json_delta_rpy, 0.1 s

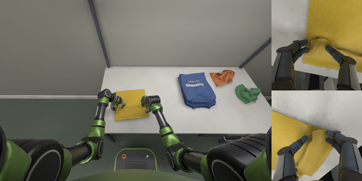R 497 -84 835, -7 0 -100, -85 -53 6, 47, tips 0 -32 145, 12 31 146, -12 31 146. L 499 152 836, -7 0 -100, 22 -97 -2, 46, tips 0 32 145, 12 -31 147, -12 -31 146. Base. Head 0 57. Camera 103 0 1740, 54 0 -84, 0 -100 0

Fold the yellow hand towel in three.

{"right": {"position": {"x": 0.1, "y": 0.0, "z": 0.3}, "rotation": {"roll": 0.0, "pitch": -0.9, "yaw": 0.0}}, "left": {"position": {"x": 0.4, "y": 0.0, "z": 0.4}, "rotation": {"roll": 0.1, "pitch": -1.1, "yaw": 0.8}}}
